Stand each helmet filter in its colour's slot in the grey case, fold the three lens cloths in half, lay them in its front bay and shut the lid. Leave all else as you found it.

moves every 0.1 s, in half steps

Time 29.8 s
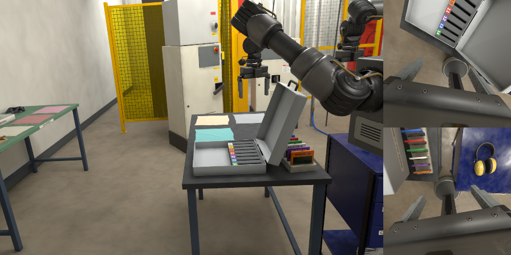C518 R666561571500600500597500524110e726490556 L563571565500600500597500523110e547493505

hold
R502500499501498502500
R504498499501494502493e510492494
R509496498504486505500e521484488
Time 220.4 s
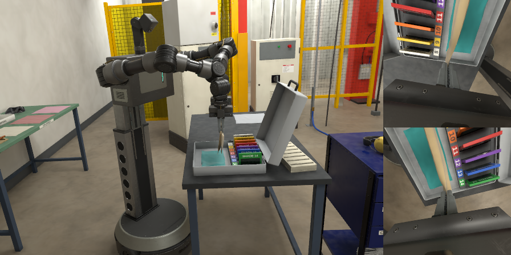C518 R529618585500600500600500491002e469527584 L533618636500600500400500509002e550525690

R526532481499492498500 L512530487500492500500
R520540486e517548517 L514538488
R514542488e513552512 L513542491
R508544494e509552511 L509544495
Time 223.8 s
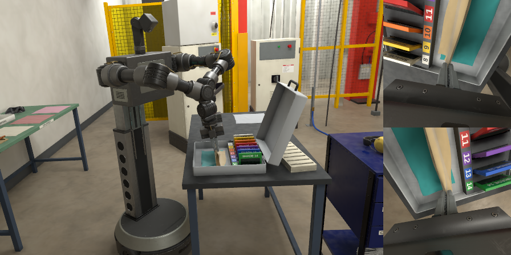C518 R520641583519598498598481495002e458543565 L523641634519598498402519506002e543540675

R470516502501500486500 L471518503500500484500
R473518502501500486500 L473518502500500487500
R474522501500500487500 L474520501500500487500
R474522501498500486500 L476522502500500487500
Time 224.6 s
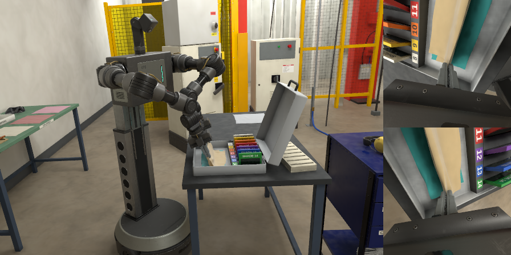C518 R510650583537593498593463495002e445550553 L513650634537593498407538505002e528545658

R479530503500500487500 L481530503500500487500
R483526501498500486500 L484526503500500487500
R483530501498500488500 L481528503500500487500
R484528500499500490500 L483526501499500490500
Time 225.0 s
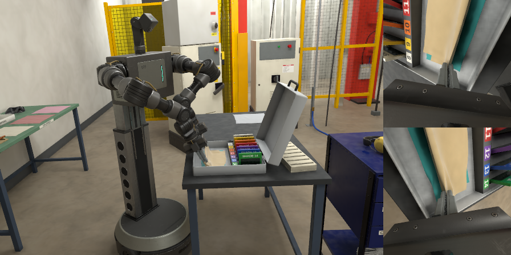C518 R507656583545589497589455495002e439556549 L509656635545589497411545505002e519551652

R484526500 L484526500
R486522502500500497500 L488522502500500497500e489532496
R491516502 L491516502
R496510501 L494512502
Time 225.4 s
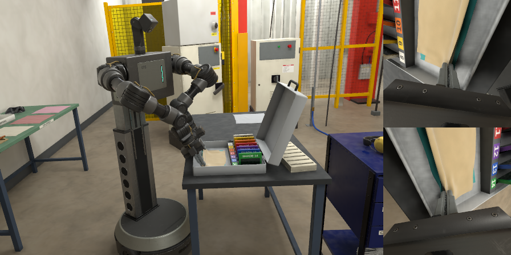C518 R504660584547588497588453495002e436561548 L507660635547588497412547505002e516557651

R497504500
hold
hold
hold
R502500499500500500518 L498500501500500500518
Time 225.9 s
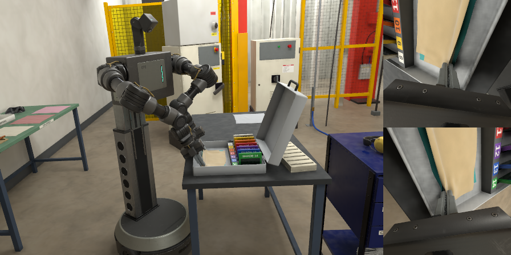C518 R504660584547588497588453495002e436562548 L507660635547588497412547505002e516558651

hold
hold
hold
hold
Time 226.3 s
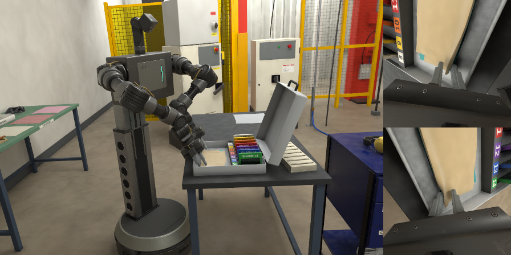C518 R504660583547588497588453495020e436562548 L507660635547588497412547505020e515558651

hold
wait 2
R498496501500500500479 L500496500500500500480
R497490503 L498490501
R496484501500500503500 L496484501500500503500
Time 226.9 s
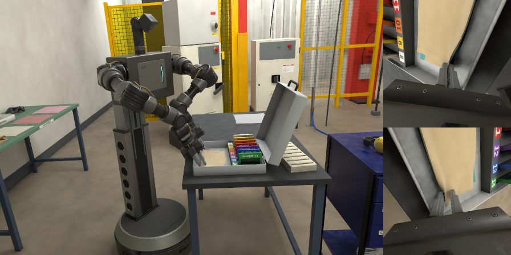C518 R504660584547588497588453495016e435561548 L507659635547588497412547505003e516557651

R493478501501500504500 L493478501501500504500
R494472500501500507500 L494472500501500507500
R497466500501500510500 L497466500501500510500
R504460502500500516500e531452515 L506460500500498516500
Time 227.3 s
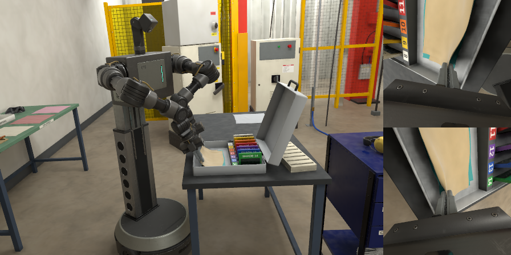C518 R503653584542591498591458495002e436556548 L505653635542591498409542506002e519553652

R511456501501500520500e538446520 L510456502501500523500
R517454499501500526500e547444528 L516456500502504524500
R520454496502500527510e546448532 L517460499504508523500
R522458492502500524505 L517470499506516516500
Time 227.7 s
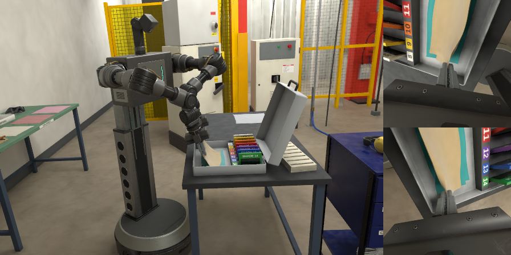C518 R506644583526597499596474495010e445545553 L509645635527596498404527509002e530544661

R524462488501500520508 L517476496506524510510
R525468486500500516500 L517486496508530506505
R530470485499500514506 L519490494508534504506
R531472484499500514500 L520492496508536501500
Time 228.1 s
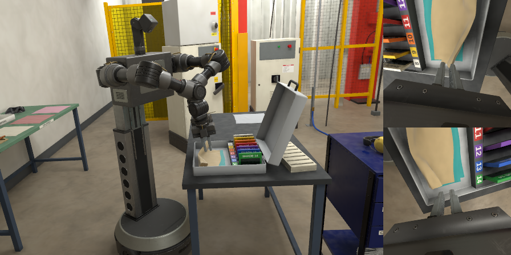C518 R512638580515599499599485495014e451540558 L512642634523597498408522531005e535540665

R531472484502500514506 L520492496508536501500
R528472484502500514500 L519492497507534502500e509482511
R528472484500500513504 L517492496506534500504e509480511
R530472485499500511500 L517492496506536500500e504480507
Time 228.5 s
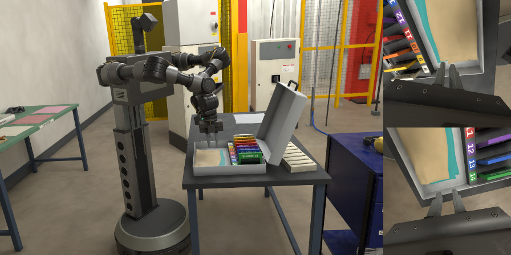C518 R518632577506600500600494495024e458536566 L516640633522598498418520554011e537537667

R527476488499500511500 L519492497508536501500e505484509
R521480490499500508500 L520490496508536501500
R513486494500500506500 L520490496508536501504
L517492496507536502500
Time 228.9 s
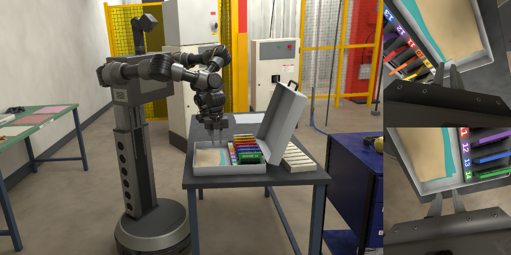C518 R521629575500600500600500495024e463535573 L520638632521598498435515574015e538534669

R500498497 L517492496507534502500
L519492494506534500500
L520492496507536499504
L519492497508536501500
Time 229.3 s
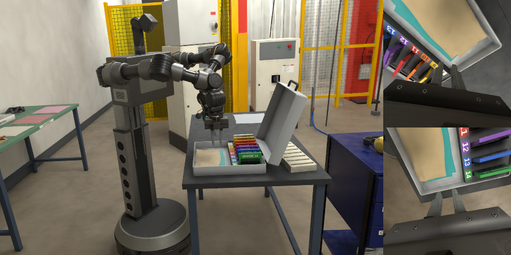C518 R521629575500600500600500494024e464535573 L524637632520598498455511589019e539532671

L517492496508534501500
L517492496507534502500
L519492497507536502505
L520490496506536500500e500480506
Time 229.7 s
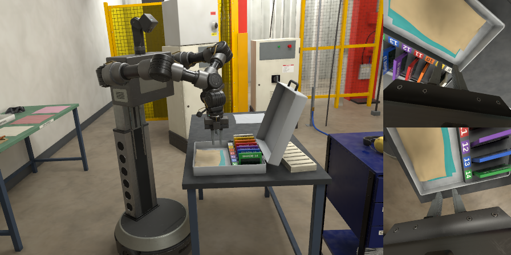C518 R521629575500600500600500494024e464535573 L528635631518598498478506597024e540530673

L520490496507536499500
L517492496507534499500
L514494498507530502500
L512494498504522502500
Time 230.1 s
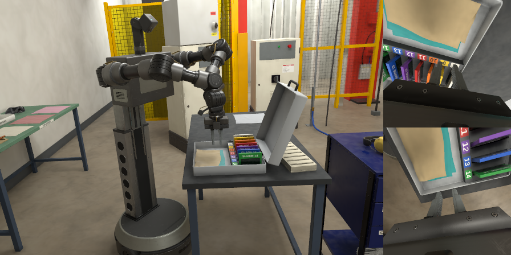C518 R521629575500600500600500494024e464535573 L531634630517598499501501600024e539527673

L509496498503514500503
L504498499
hold
L500498500500502500500
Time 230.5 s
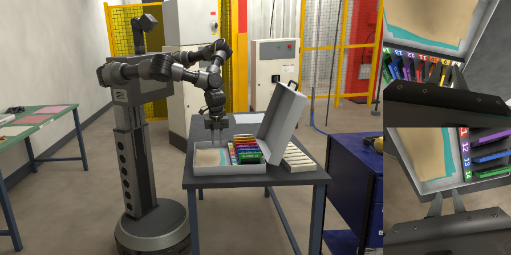C518 R521629575500600500600500494024e464535573 L532633630517598499505500600027e539526673

hold
L498500501500500500500
hold
hold
L500500500
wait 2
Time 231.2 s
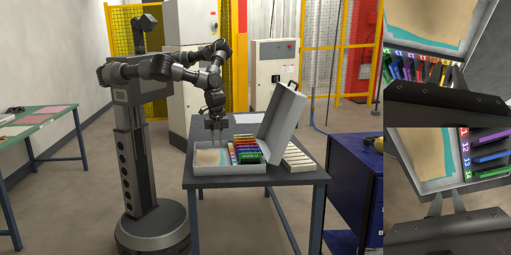C518 R521629575500600500600500494024e464535573 L532633630517598499506500600027e539526673

R498506510500500500503 L497506505500500500497
R494516521500500500508 L492514509500500503500
R488530539 L486526517501500504500
R484542553500500500505 L483534523500500506488
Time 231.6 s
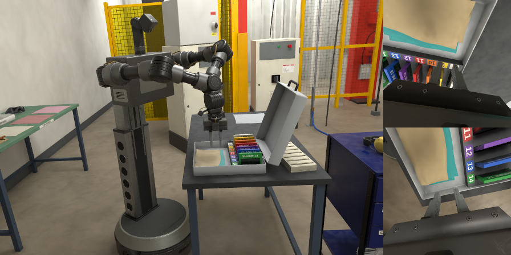C518 R520633580500600500600500494037e464537573 L530637632515599500506500600017e540528674

R481552564 L476542528500500506500e521544516
R480556569500500500506 L475546532501500507496e527560522
R480556572 L475548532501500507500e524560522
R480556572500500500505 L475548532501500507494
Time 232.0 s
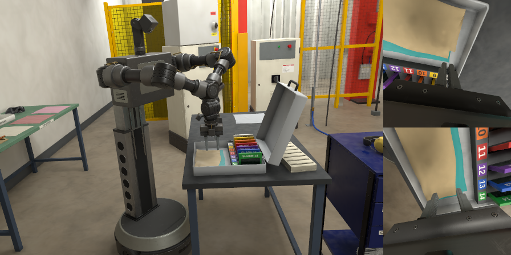C518 R516644594500600500600500494048e465544574 L525647638511599500506500600000e545538677

R480554567e515534521 L476546528501500507500
R481552558 L478544524
R485548544 L485542516500500503500
R491546529 L491540511500500503500
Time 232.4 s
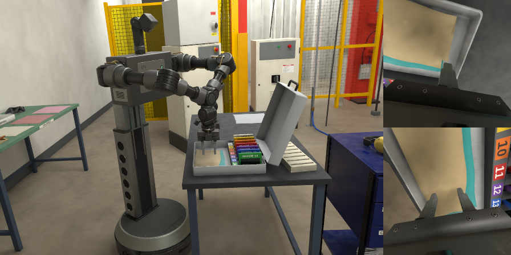C518 R512654605500600499600500494048e468551578 L521655643508600500506500600000e546546678

R496536514 L498534504e505538509
R500532506 L498532501e504536507
R500524500 L500526500e501532504
R500520500 L500520500e501528504
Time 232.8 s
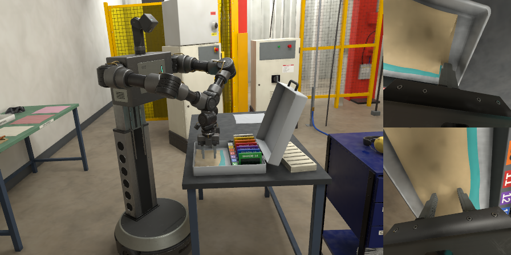C518 R512660606500600500600500494048e469556580 L521661643507600500506500600000e546553680

R499514498 L500516500e501522504
R500512500 L500512500e501514504
R500508500 L500508500
R500506500 L500506500
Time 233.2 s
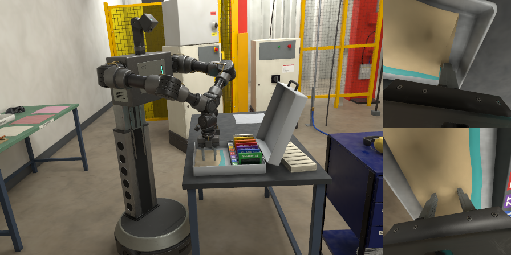C518 R512663606500600500600500494048e469558581 L521664643507600500506500600000e546556680

hold
R500500500
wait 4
R500502500 L500502500
hold
